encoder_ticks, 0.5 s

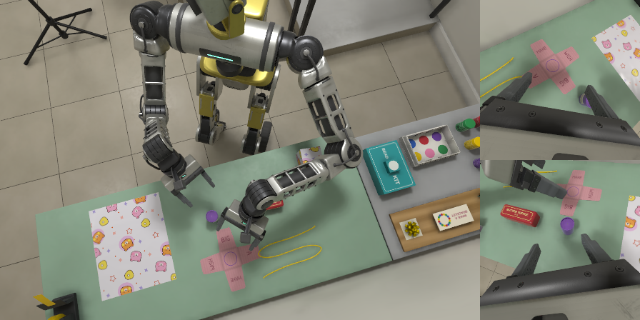R joints 38 1 -27 108 36 -100 170, 475 24 122, 35 54 -77, 84 -55 0, 80. L joints 62 41 -57 102 -130 76 36, 571 166 115, 59 -16 -79, -26 -97 0, 104. Torso joints 365. Base. Camera 521 167 940, -21 -6 -97, -26 97 0
2480,2056,1738,3277,2454,908,3986,80,2759,2519,1401,3212,569,2917,2462,104,365,0,0,2048

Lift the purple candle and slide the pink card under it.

2479,2058,1741,3277,2456,908,3984,80,2761,2514,1399,3210,566,2919,2465,104,365,0,0,2059
